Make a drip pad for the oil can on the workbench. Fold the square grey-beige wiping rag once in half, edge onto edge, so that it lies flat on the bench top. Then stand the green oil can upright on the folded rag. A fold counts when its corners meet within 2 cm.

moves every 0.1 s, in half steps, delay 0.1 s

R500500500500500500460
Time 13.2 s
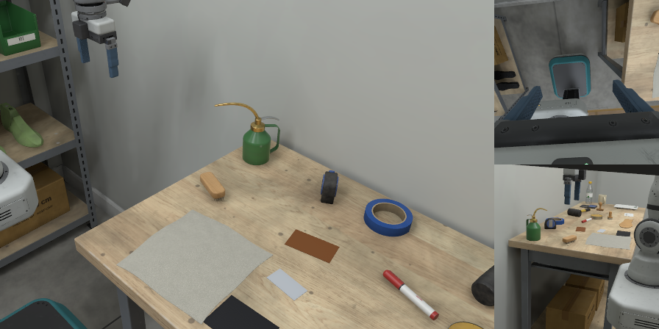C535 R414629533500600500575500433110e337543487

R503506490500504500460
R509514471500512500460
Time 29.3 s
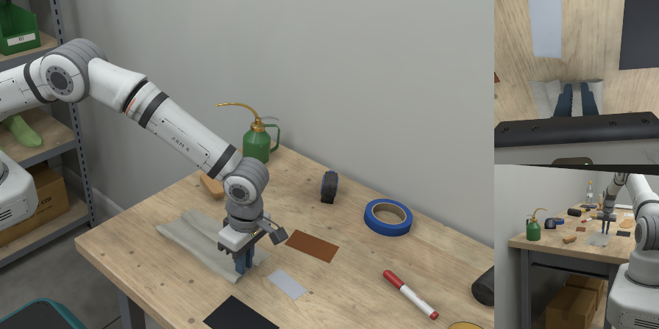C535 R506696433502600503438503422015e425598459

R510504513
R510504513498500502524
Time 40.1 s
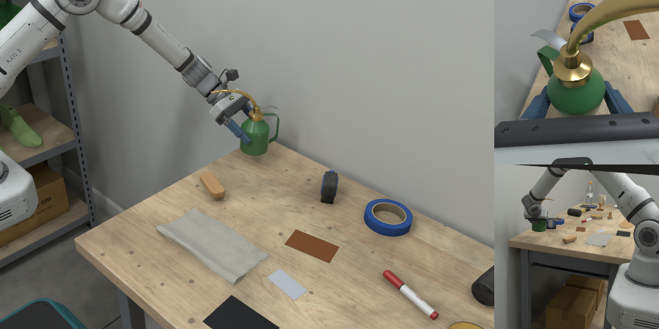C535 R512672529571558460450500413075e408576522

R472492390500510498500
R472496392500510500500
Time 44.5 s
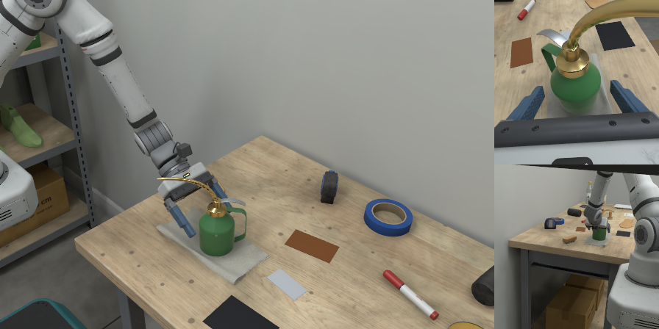C535 R486680456560557444432500427102e403565489

R445448550
R449450546
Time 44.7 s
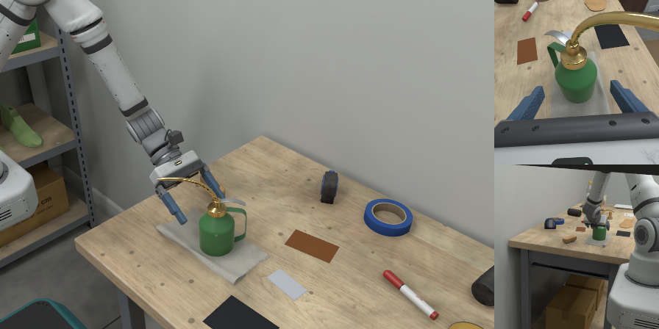C535 R482677460560557444432500427102e400562491

R458460539
R469470530
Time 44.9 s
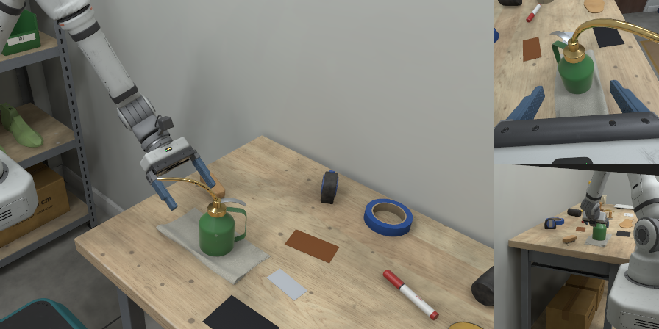C535 R476671465560557444432500427102e394558493

R480482518
R491492507
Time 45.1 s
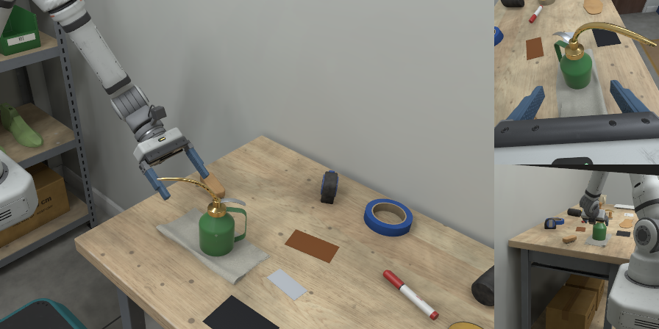C535 R473668468560557444432500427102e389555495

hold
hold
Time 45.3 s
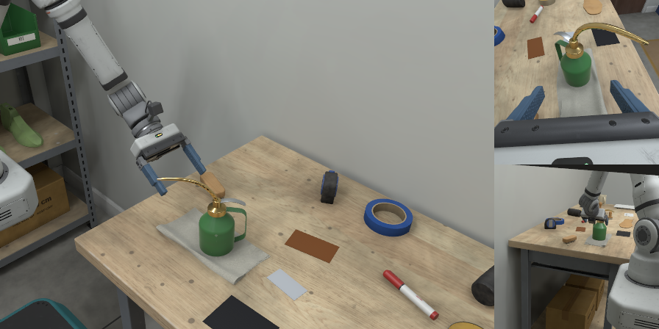C535 R472667469560557444432500427102e387555495

hold
hold
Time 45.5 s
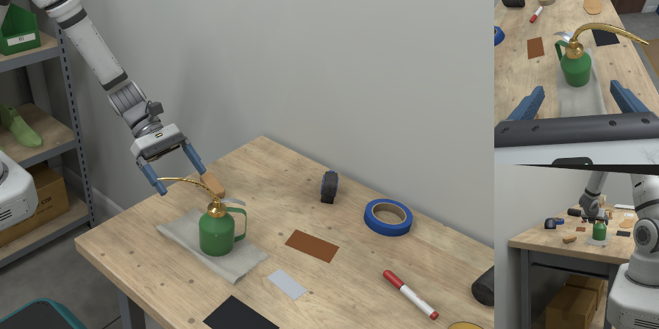C535 R472667469560558444432500427102e388555495

hold
hold
R502500500
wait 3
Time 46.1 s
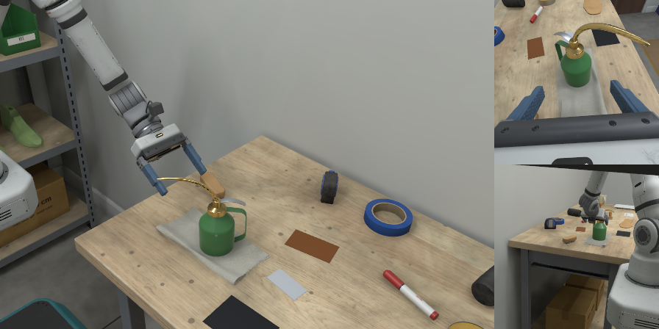C535 R472667469560558444432500427102e388555495

hold
hold
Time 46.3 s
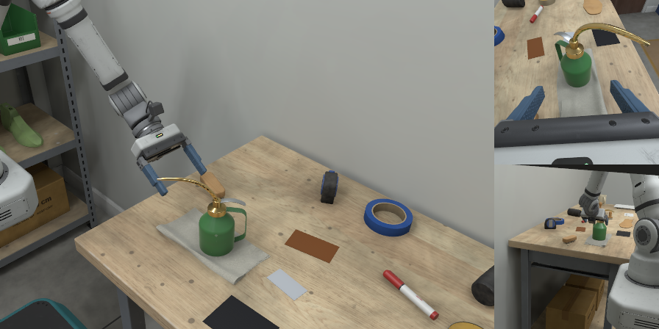C535 R472667469560558444432500427102e388555495

hold
hold
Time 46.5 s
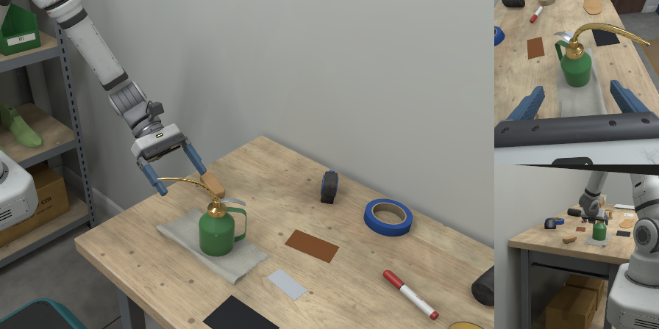C535 R472667469560558444432500427102e388555495

hold
hold
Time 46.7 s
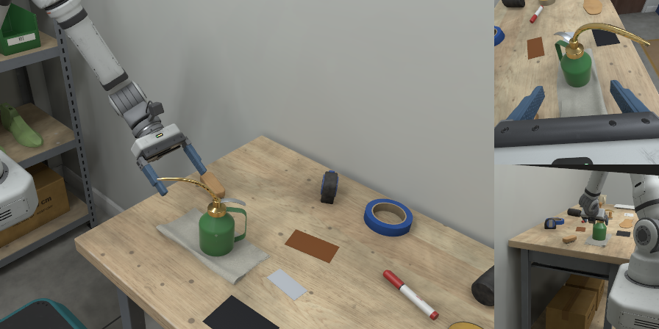C535 R472667469560558444432500427102e388555495

done
